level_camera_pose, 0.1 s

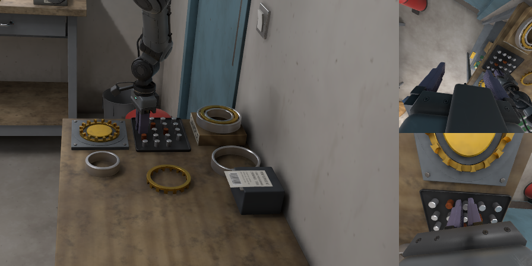R -94 848 1554, 0 100 0, -43 0 90, 15. L -88 603 1821, 0 100 0, 43 0 -90, 94. Base. Camera 1726, 5 48 88, 99 -10 0
R476712639500600500457500590015 L478651705500600500543500410094 B500500500

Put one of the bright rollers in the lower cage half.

R476710639500600500457500590013
